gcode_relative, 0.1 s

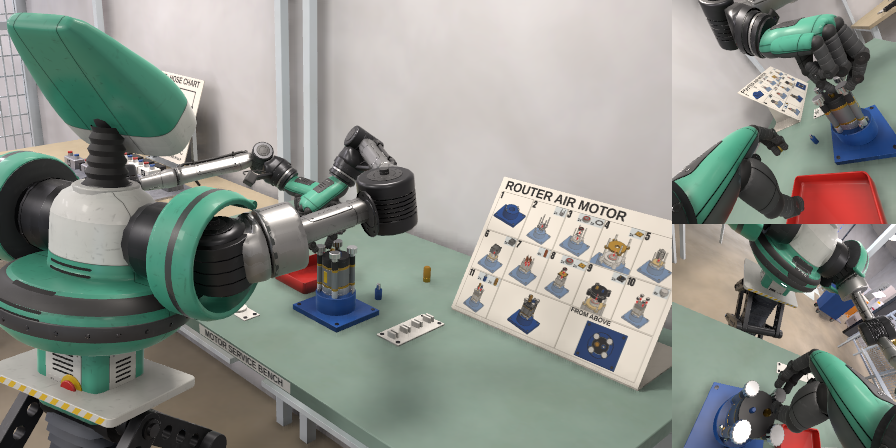R 478 -127 153, -1 -1 -100, -81 58 0, 17, tips 15 29 124, 24 61 125, 6 61 125, -10 40 66, -21 39 60. L 622 -51 120, 5 -34 -94, -12 93 -34, 68, tips 15 -5 125, 24 -88 125, 6 -88 125, -10 -40 66, -22 -39 60. Base. Camera -747 -883 722, 81 48 -34, 51 -86 1

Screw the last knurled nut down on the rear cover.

T1 G91 G1 X-0.1 Y-0.1 Z-0.8 A-0.1 B-0.1 C-11.3 S0.0
T1 M100 (thumb) 0.8 6.7 -2.3
T1 M100 (index) -1.1 -3.1 -1.1
T1 M100 (middle) -1.0 -3.7 -1.2
T1 M100 (little) 1.0 0.0 -0.1
T2 G91 G1 X0.0 Y0.0 Z0.0 A0.0 B0.0 C0.0 S68.2
